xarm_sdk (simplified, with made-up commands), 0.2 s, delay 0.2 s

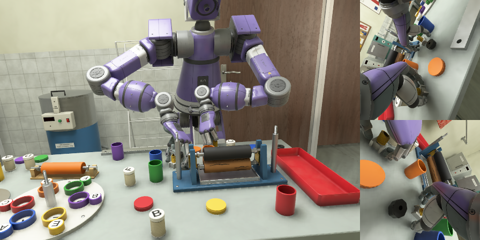R 419 -159 818, 26 -29 -92, 70 71 -3, 60, tips 15 12 125, 23 92 124, 6 82 126, -10 40 66. L 311 -1 819, 12 37 -92, -92 38 3, 30, tips 15 -25 124, 24 -71 125, 7 -69 125, -10 -44 55. Base. Camera 1190 -167 1190, -96 4 -28, 6 100 -5
right.set_servo_cartesian([418.6, -158.7, 818.0, -178.3, 23.0, 136.1])
right.set_gripper_position(531)
right.move_thumb(14.7, 12.1, 124.5)
right.move_index(23.3, 92.2, 124.3)
right.move_middle(6.1, 81.7, 125.6)
right.move_ring(-9.9, 40.1, 65.6)
left.set_servo_cartesian([310.5, -1.3, 819.0, 178.1, 23.0, -113.2])
left.set_gripper_position(269)
left.move_thumb(14.6, -24.7, 124.4)
left.move_index(24.2, -70.8, 125.0)
left.move_middle(6.9, -69.4, 125.3)
left.move_ring(-9.9, -43.5, 55.4)
base.move(0.0, 0.0, 0.0)

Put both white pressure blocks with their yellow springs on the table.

right.set_servo_cartesian([418.6, -158.9, 845.0, -177.8, 22.9, 136.3])
right.set_gripper_position(495)
right.move_thumb(14.9, 11.8, 124.5)
right.move_index(24.1, 83.1, 125.7)
right.move_middle(6.1, 81.8, 125.6)
right.move_ring(-9.9, 40.2, 65.4)
left.set_servo_cartesian([311.3, -1.4, 845.7, 177.9, 23.0, -113.4])
left.set_gripper_position(279)
left.move_thumb(14.7, -23.7, 124.4)
left.move_index(24.1, -70.4, 125.5)
left.move_ring(-9.9, -42.5, 58.9)
base.move(-0.1, -0.1, 0.0)
